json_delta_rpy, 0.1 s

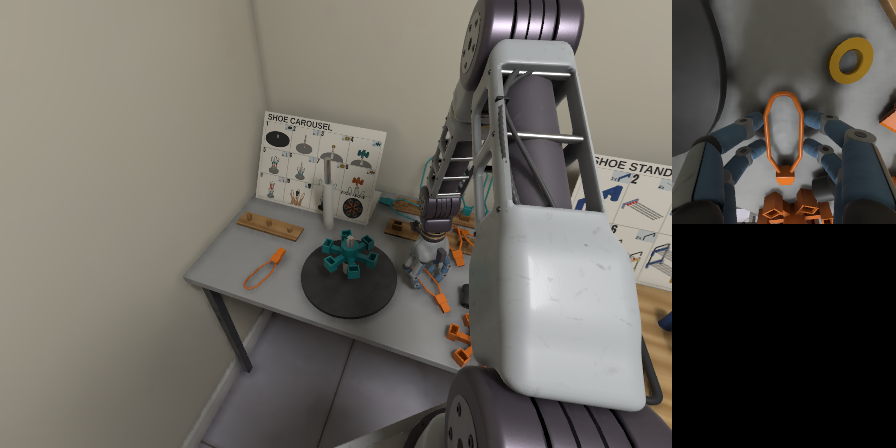R 676 -241 -18, -11 -1 -99, 5 -100 0, 43, tips 18 -29 147, 18 30 147, -18 30 147, -18 -29 147. Base. Head -19 44. Camera 252 163 698, 68 -23 -69, -32 -95 0

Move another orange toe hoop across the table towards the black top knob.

{"arm": {"grip": 0.35, "index": {"index_x": 0.0, "index_y": 1.1, "index_z": 0.0}, "middle": {"middle_x": 0.0, "middle_y": 1.1, "middle_z": 0.1}, "ring": {"ring_x": 0.0, "ring_y": -1.0, "ring_z": 0.0}}}
